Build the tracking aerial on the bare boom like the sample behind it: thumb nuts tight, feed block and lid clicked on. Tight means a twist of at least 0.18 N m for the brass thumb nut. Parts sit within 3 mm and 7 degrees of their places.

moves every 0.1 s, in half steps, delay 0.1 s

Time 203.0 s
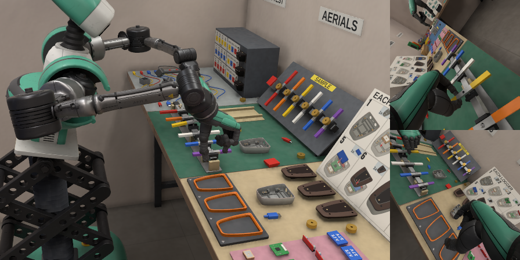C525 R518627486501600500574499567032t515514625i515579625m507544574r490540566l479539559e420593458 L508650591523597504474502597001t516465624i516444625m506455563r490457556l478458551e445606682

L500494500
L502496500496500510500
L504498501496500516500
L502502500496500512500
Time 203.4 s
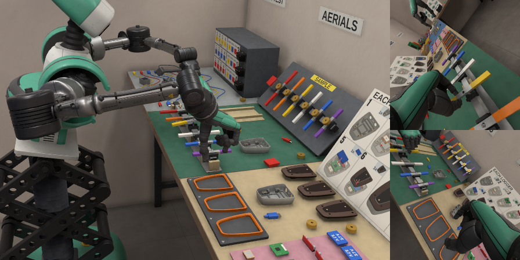C525 R518626486501600500574499567032t515514625i515579625m507544574r490540566l479539559e420593458 L508650591521598504474502597001t516465624i516444625m506455563r490457556l478458551e446606682

L500502500
L500504500t500483494
L500504500
L500504500
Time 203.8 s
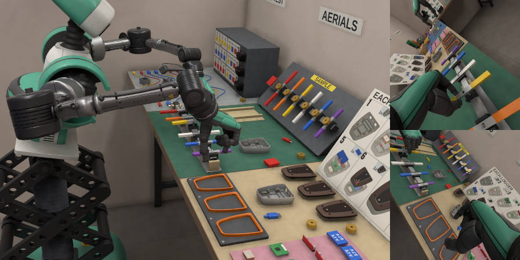C525 R518626486501600500574499567032t515514625i515579625m507544574r490540566l479539559e420593458 L509650591516599502474502597001t516465624i516444625m506455563r490457556l478458551e446607681

L500504500
L500506500
L498510500
L498510500e500496500
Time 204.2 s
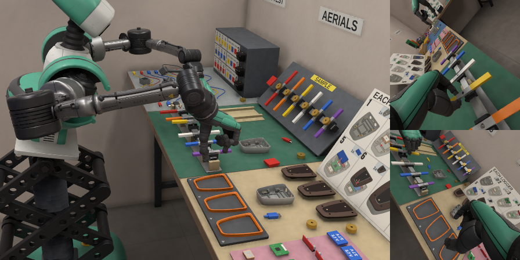C525 R518626486501600500574499567032t515514625i515579625m507544574r490540566l479539559e420593458 L509652591516599502474502597001t514465624i516443625m506455563r490457556l478458551e446608681

L500510502
L500510502
L500510500
L500506500
